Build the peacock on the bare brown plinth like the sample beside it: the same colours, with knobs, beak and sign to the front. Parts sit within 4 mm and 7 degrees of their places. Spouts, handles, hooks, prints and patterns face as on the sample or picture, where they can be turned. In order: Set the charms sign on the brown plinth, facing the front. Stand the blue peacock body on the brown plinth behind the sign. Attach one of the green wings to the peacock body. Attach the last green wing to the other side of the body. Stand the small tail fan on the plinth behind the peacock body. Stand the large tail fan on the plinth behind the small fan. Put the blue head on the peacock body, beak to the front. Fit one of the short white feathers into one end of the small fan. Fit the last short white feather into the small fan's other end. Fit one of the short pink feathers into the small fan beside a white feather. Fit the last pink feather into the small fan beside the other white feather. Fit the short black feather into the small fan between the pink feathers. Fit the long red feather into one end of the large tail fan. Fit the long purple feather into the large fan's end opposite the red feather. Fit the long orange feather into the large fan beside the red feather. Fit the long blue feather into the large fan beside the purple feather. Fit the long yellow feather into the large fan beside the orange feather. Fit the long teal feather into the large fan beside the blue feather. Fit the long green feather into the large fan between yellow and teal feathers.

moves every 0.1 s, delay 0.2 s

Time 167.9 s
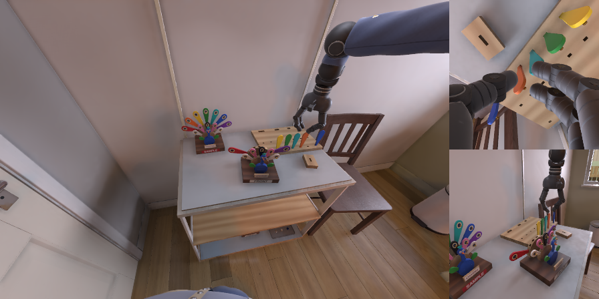C541 R595604405505600507434498575015t500481676i515518678m485518678e649494310

R504505507506521490500e474493518
R504507504505517492500e484502516
R503507503505514494500
R501505501504510495500
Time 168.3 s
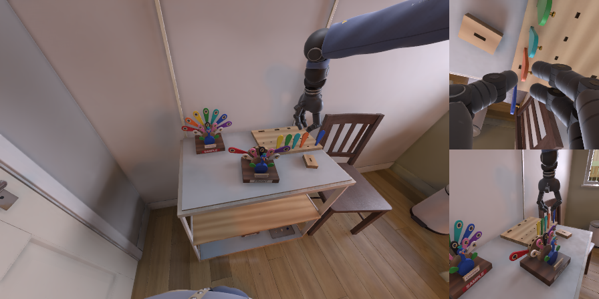C541 R598605410524597508465501594015t500481676i515518678m485518678e636486317

R500504500502506497500
R499501499501503498500
hold
hold
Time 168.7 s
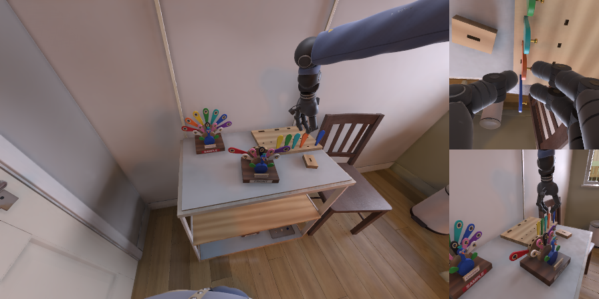C541 R599608411532594509481498598015t500481676i515518678m485518678e631487322

R499499499
R499500499
R501505500
R503511500
